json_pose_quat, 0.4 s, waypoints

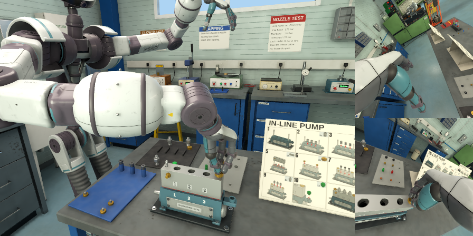R 775 -253 192, 0 0 -100, 48 88 0, 0, tips 18 50 151, 34 68 154, 9 68 153. L 637 370 633, -1 0 -100, -96 -27 1, 119, tips 21 14 152, 30 -130 154, 6 -130 154. Base. Camera 873 -817 540, -36 88 -32, 93 37 -3
{"right": {"position": [0.775, -0.253, 0.192], "rotation": [0.002, 0.249, 0.969, 0.001], "gripper": 0.000, "thumb": [0.018, 0.050, 0.151], "index": [0.034, 0.068, 0.154], "middle": [0.009, 0.068, 0.153]}, "left": {"position": [0.637, 0.370, 0.633], "rotation": [0.002, 0.798, -0.603, -0.003], "gripper": 0.119, "thumb": [0.021, 0.014, 0.152], "index": [0.030, -0.130, 0.154], "middle": [0.006, -0.130, 0.154]}, "base": [0.000, 0.000, 0.000]}

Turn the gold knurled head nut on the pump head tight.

{"right": {"position": [0.775, -0.252, 0.199], "rotation": [0.001, 0.250, 0.968, 0.000], "gripper": 0.011, "thumb": [0.022, 0.041, 0.153], "index": [0.033, 0.074, 0.154], "middle": [0.010, 0.074, 0.155]}, "left": {"position": [0.637, 0.370, 0.632]}}
